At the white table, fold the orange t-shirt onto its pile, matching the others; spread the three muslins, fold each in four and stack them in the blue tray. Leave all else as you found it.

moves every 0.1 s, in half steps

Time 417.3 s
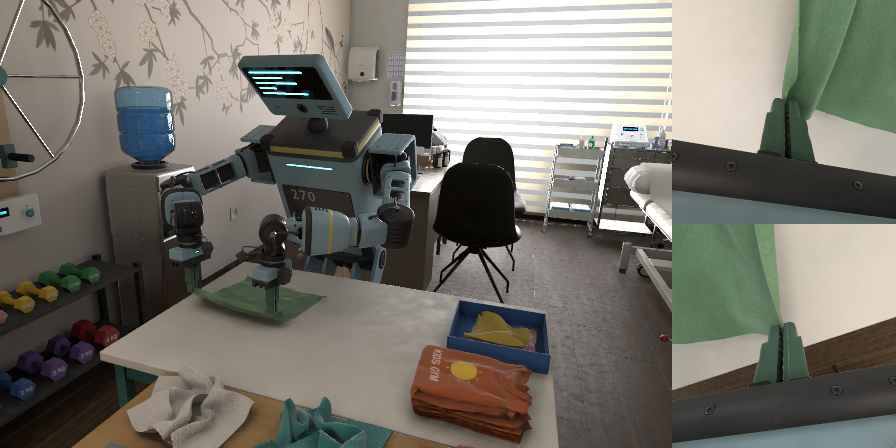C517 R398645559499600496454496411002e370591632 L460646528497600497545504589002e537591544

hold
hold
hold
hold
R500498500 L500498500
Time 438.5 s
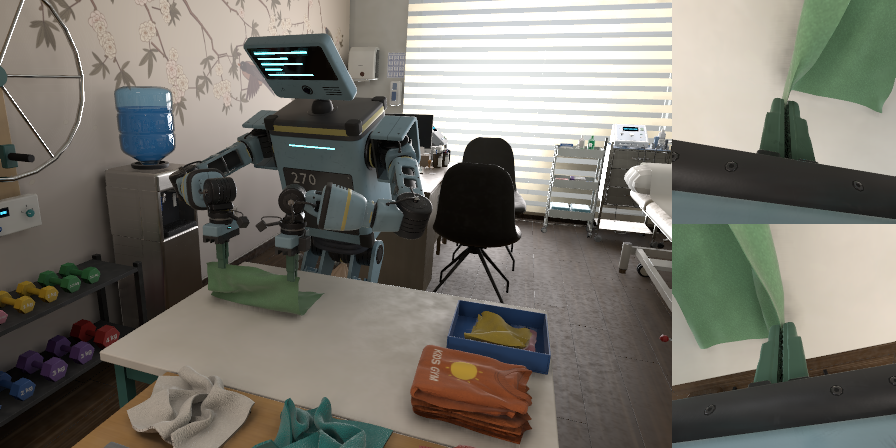C517 R419630564499600497467496406002e379582630 L472630544499600496536504593003e548585550

hold
R500502500
hold
hold
hold
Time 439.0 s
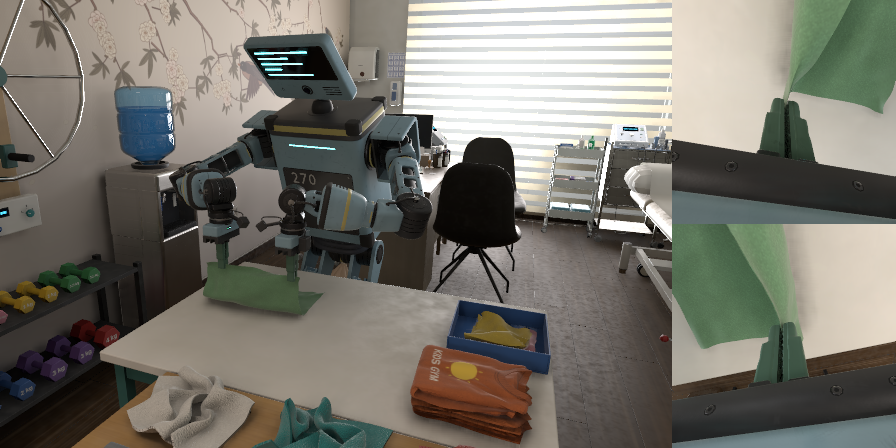C517 R419630564499600497467496406002e379582630 L472630544499600496536504593003e548585550

hold
hold
hold
hold
hold
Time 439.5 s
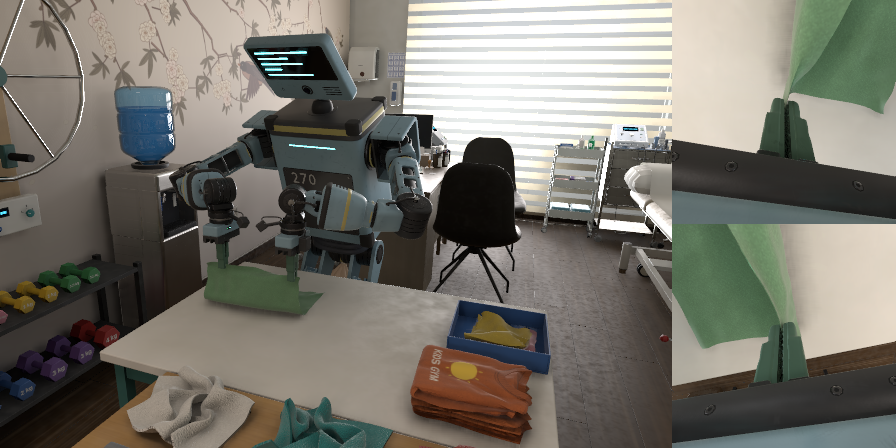C517 R419630564499600497467496406002e379583630 L472630544499600496536504593003e548585550

hold
R502500510498500500500 L502500510498500500500
R507500521495500503500 L507502519494500501500
R512502530491500504500 L511504526491500504500
R513504534490500502500 L512504530491500504500
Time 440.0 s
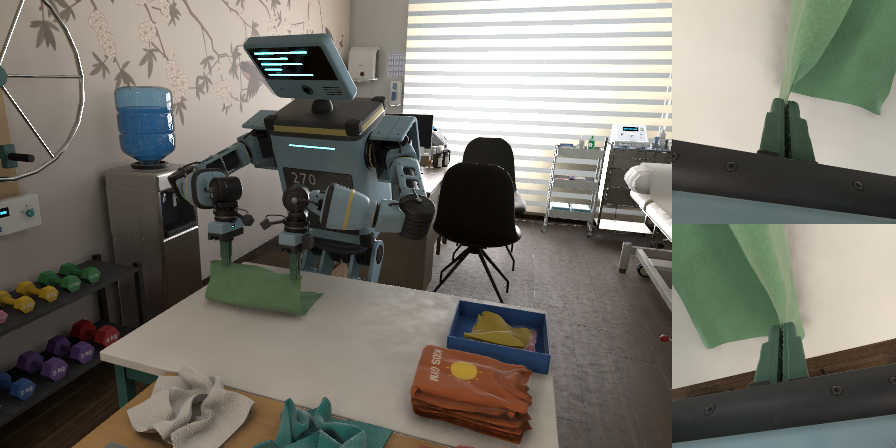C517 R421630569497600492467491406002e377584633 L473630548497600491536509593003e551586551

R513506536488502503500 L513506534488500503500
R514510538487502505500e482506527 L513510536486500503500
R517516541485500506500 L514516540485500506500
R517518541485500506500 L517520541485500506500
R518528545485500506500 L518526545485500506500
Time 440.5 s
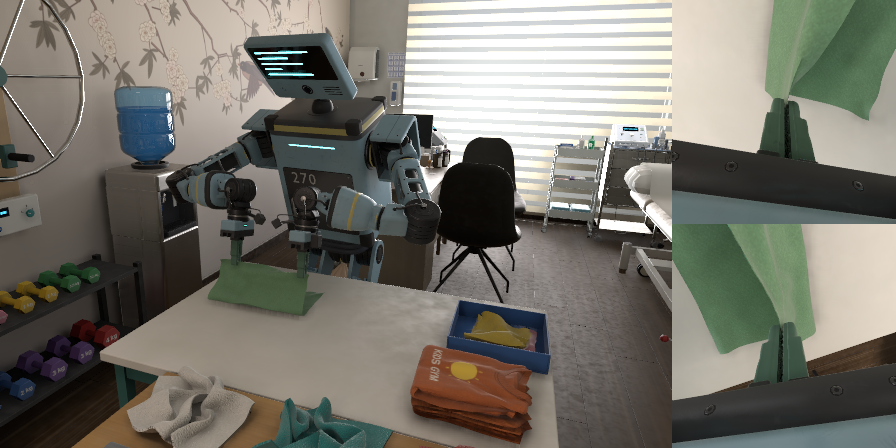C517 R425634580492597478467477408002e373587641 L477634559492597478535523591003e555590553

R515530544483500506500 L518530545483500506500
R515534542483500506500 L515534544481500507500
R514534538483500506500 L514534540483500506500
R513534534483500506500 L513534536485500506500
R512534532483500506500 L512534532485500506500e503522514
